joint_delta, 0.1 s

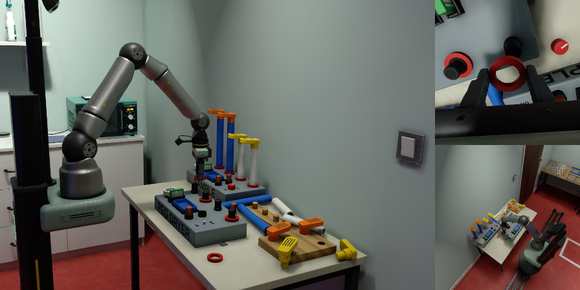R joints -24 32 -23 111 18 40 5, 517 43 137, 0 0 -100, 27 96 0, 49. Torso joints 518. Base. Camera -244 -1531 662, 46 86 -22, 88 -47 2

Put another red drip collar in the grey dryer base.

R481491503528501483515497
